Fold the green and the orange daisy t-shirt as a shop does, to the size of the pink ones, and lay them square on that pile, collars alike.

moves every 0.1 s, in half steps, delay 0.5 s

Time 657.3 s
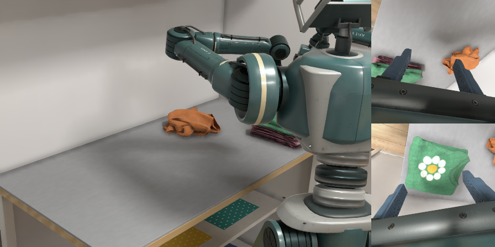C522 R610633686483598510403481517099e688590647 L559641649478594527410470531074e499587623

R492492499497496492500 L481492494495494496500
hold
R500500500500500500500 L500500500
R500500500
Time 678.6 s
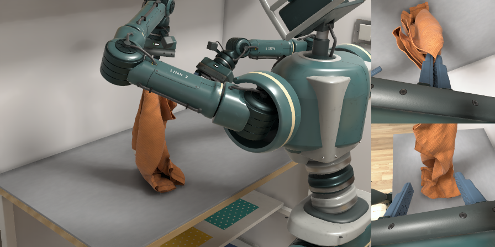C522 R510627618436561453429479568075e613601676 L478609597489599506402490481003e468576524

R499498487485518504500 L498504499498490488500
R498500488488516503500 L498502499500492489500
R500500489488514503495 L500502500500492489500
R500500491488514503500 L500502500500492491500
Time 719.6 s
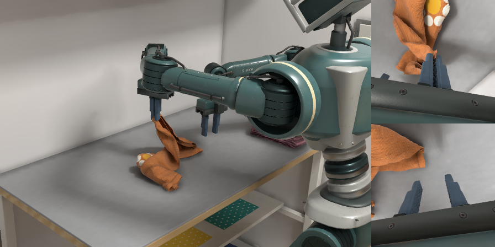C522 R526676663497600497574504567042e601613685 L480655641500600500410500544003e487595566

R500500500 L500500500
hold
hold
hold
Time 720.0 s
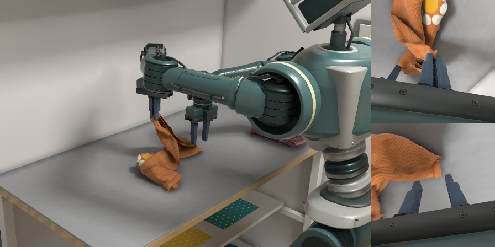C522 R518682662496600497576505565042e593616679 L479655642500600500411500546003e487595567

R500512500
R502526501
R502536501
R501536503
R502534501
R502530501
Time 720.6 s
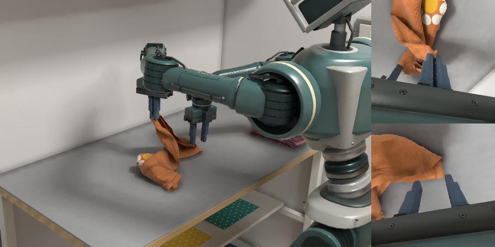C522 R517682662496600497576505565042e592617679 L479655642500600500411500546003e487595567

R502518501
hold
R502506501
hold
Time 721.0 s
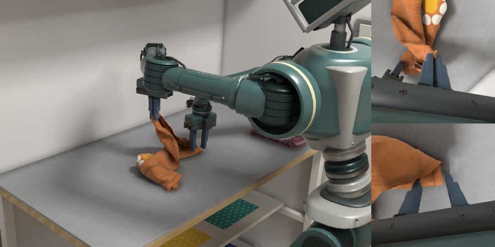C522 R518690662496600497576505565042e592620678 L479655642500600500411500546003e487595567

R502506501498500499490
R500506500
R495506496500500500483
R492504492
R496504494500500500490
R492504492
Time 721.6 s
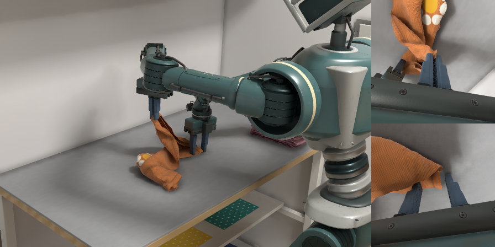C522 R518692662496600497576505565042e592621677 L479655642500600500411500546003e487595567

R493506495501502498492
R492506492500500500493
R494506493
R494506493
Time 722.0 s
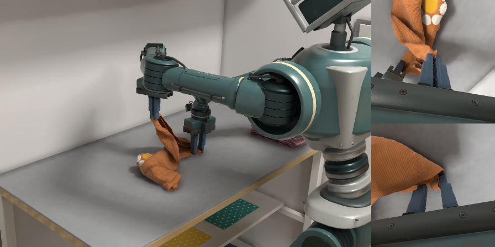C522 R517692662496600497576505565023e591622677 L479655641500600500411500546003e487595567

hold
hold
R498506495498500499490
hold
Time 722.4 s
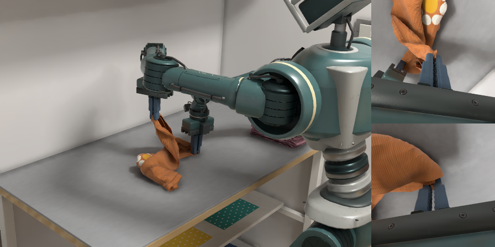C522 R515692660496600497576505565006e590622675 L479655642500600500411500546003e487595567

hold
hold
hold
hold
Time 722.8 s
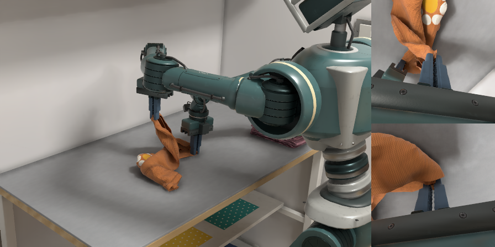C522 R515692660496600497576505565006e589622675 L479655642500600500411500546003e487595567

R501490498501494498500 L505494493501502503500e497484492
R503474499504486495500e493480506 L510486487501504503500e490482483
R503462499505484493500 L512480483501504503500
R504458500504482495500 L513480484502504501500
R512458503505478498500 L513482484502504501500
R519456506504472500500 L512482483501504503500
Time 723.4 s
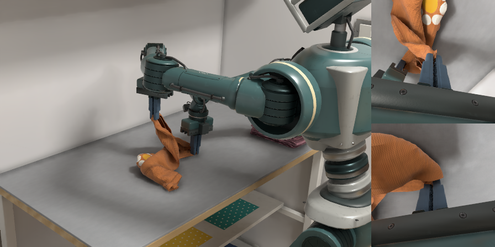C522 R515692660496600497576505565003e589622675 L479655642500600500411500546003e487595567

R523456503504470502500 L513480484501504503500
R523456503504468502500 L513482484501504503500
R523456503504468502500 L513482484501506503500
R522456505504470502500 L512482483
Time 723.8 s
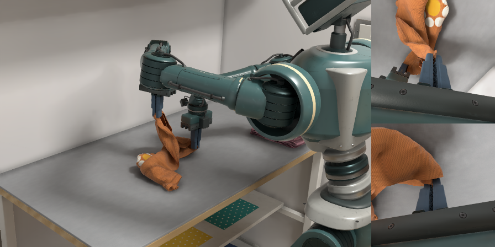C522 R515686659499600499568501573003e588617676 L482651639498600501413498549003e485592563

R523456503502470501500 L513480484501504503500
R521456502502468501500 L513482486501504503500
R521458502504468502500 L513482486501504503500
R523456503504470502500 L513482484502504501500
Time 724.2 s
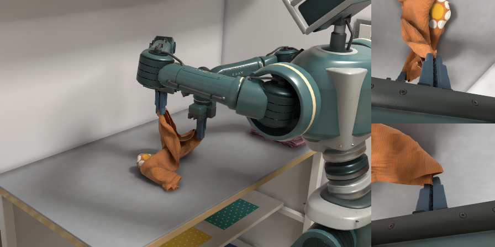C522 R520676660498600503551499586003e592612680 L485647635496600502414496551003e484589559

R523456503504470502500 L513482484501504503500
R521456502504470502500 L512482483501504503500e499482487
R520462500504476500500 L513480484501504503500
R520464498503480499500 L514478482502504501500
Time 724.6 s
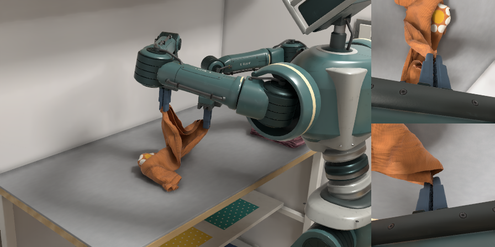C522 R525666661496600504529497596003e597606684 L487643632494600504416493554003e483587555

R522460494503480499500 L516474479502504501500
R525454493504478500500 L517470477501504503500
R529450493504474500500 L520468474501504503500
R532444492504472500500 L522464470501504503500
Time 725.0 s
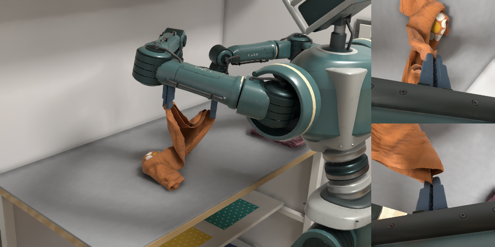C522 R529657661494600506507495600003e602601687 L490639628493600505418491556003e482584552

R534440493506472501500 L522462468503504503500
R534438491507470499500 L524460469503506503500
R536436492507468499500 L525460467501506503500
R536436492505468498500 L525460467501506503500
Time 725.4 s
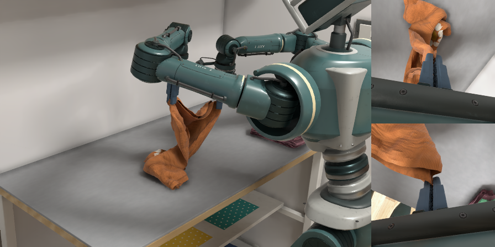C522 R534648660493599508491492599003e606597688 L494633624491599506419489558003e482581547

R536436492504470500500 L526460465503506503500
R535438489506470501500 L525460467503506503500e506476472
R533440490506470501500 L522462468501504503500
R532444492505472498500e523466497 L522464470501504503500
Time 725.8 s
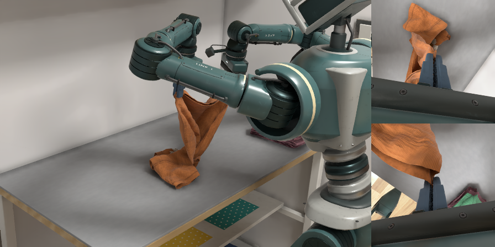C522 R541637659491599510473488596003e611591689 L498626618489599509421486560003e482578542

R529448493505474498500e526462496 L521466472503504503500
R527452492504476500500e527458492 L519468476503504503500
R523458492504480500500 L518474479
R519466495503484499500 L514478482500502500500
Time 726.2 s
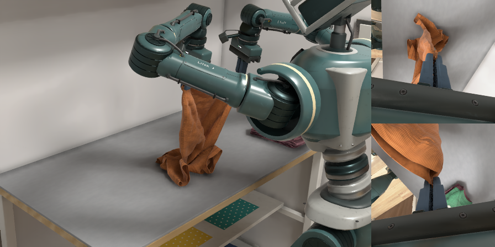C522 R549622657488598512449483584003e617585690 L504616610487599511425483564003e482574536

R510480498502490501500 L507488490500502500500
hold
hold
hold
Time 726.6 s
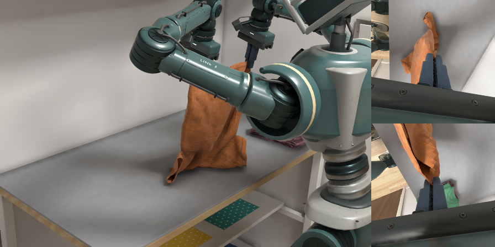C522 R556610655486598514433480572003e623577689 L508609604485598514427480565003e484570531

hold
hold
R503500499 L501500498
R512502497499500497500 L507502490
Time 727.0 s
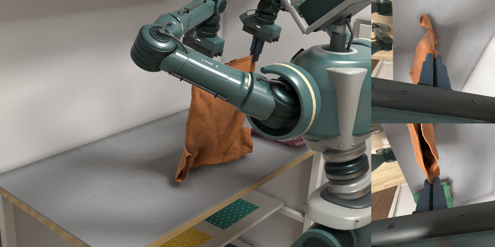C522 R559605654484598514428479566003e625575688 L510606601485598514428480566003e484569530

R524504491497500497500 L511504479498500499500
R529504489497500497500 L515504471497502497500
R527506488497498497500 L514506473497500497500
R516504494 L507504483497500497500
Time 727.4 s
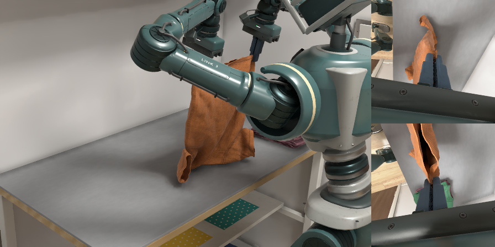C522 R558605654484598514428479566003e625575688 L510606602485598514428480566003e484569530

hold
L500500500
R500500500
hold
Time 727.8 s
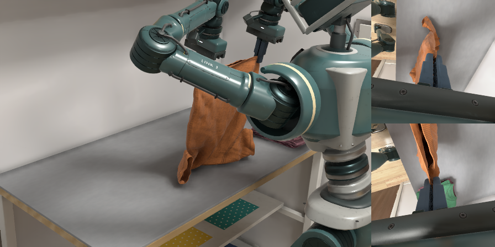C522 R563606652486598513428481567003e627575689 L512607598486598513428481567003e484569527

B498503500
B492508500
B484515500
B477522500
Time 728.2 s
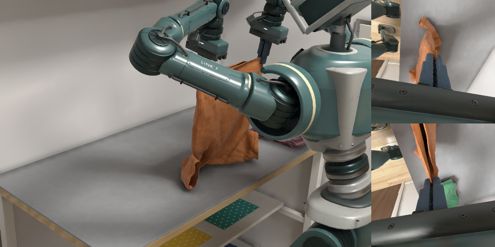C522 R565607652487598512427482566003e628576689 L513607596488599512427483567003e484570526

B472528500
B468532500
B466533500
B466533500
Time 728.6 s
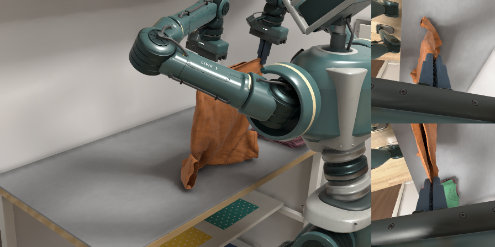C522 R564607650487598512427483566003e628576687 L513607594488599511427483567003e484570524

B468532500
B471529500
B475524500
B481518500
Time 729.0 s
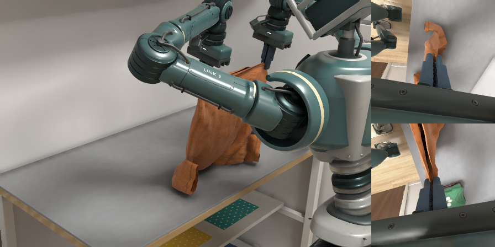C522 R565607634487598512427482566003e629576671 L514607578488599512427483567003e485570508

B489511500
hold
hold
hold
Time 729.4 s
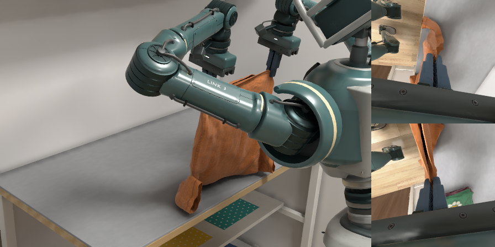C522 R566607614487598512427482566003e630576651 L515607558488599512427483567003e486570488

hold
hold
hold
hold
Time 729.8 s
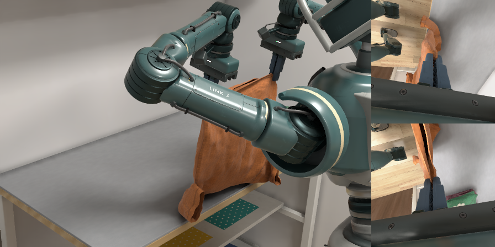C522 R567606606487598512427482566003e630576643 L516607550488598512427483567003e486570480

hold
hold
hold
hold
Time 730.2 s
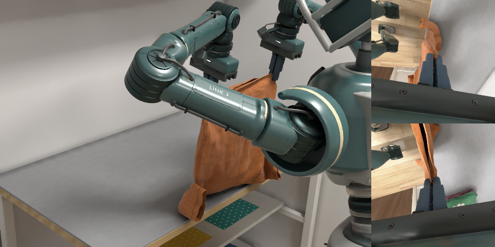C522 R567607606487598512427482566003e630576644 L516607551488599512427483567003e486570481

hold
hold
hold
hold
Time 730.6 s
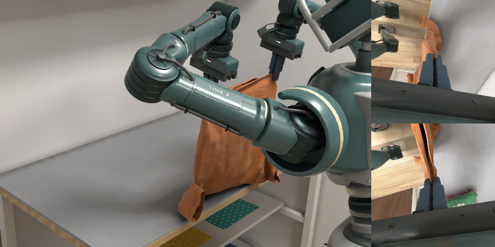C522 R567607606487598512427482566003e630576644 L516607551488599512427483567003e486570481

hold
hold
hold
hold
